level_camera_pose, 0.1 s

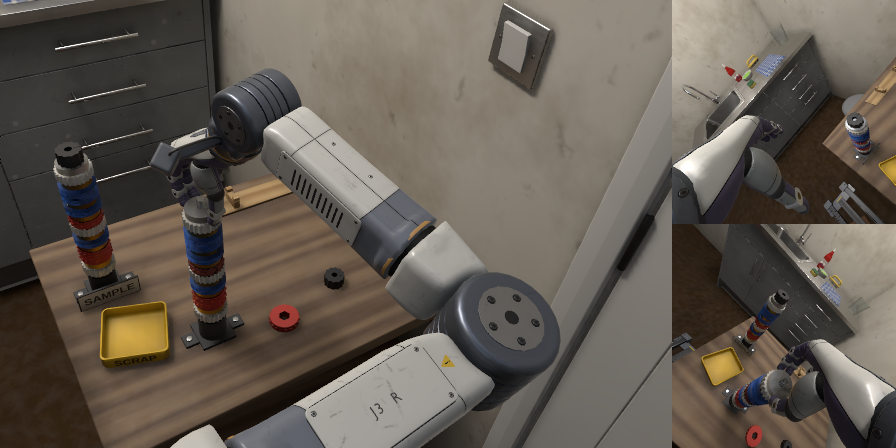R -137 554 613, 0 100 0, -69 0 72, 39, tips 15 20 124, 23 73 126, 6 74 126, -10 40 66, -22 39 59. L -456 410 606, 0 100 0, 25 0 -97, 96, tips 15 12 123, 21 -106 124, 4 -106 125, -13 -107 122, -28 -104 102. Base. Camera 828, 5 68 73, 100 -7 0
R466639403500600500431500572039t500500500i500500500m500500500r500500500l500500500 L386603401500600500525500403096t500500500i500500500m500500500r500500500l500500500 B500500500

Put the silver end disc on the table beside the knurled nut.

R466639403500600500431500572022t500499500i500499500m500498499l501500500
